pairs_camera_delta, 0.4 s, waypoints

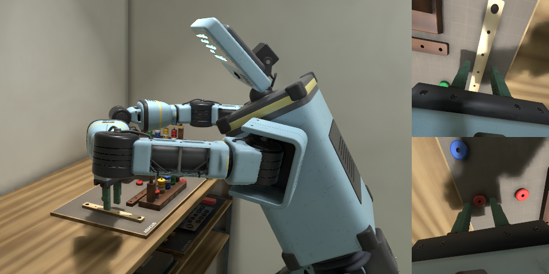R -320 127 1473, -5 96 26, 94 14 -33, 38. L -285 201 1205, -5 96 26, -39 22 -89, 40. Base. Camera 573, 5 -96 -26

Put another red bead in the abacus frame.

R: position x=-3 y=+19 z=+8 | L: position x=+0 y=+0 z=+0 | base forward=+0 left=+0 turn_left=+0.0
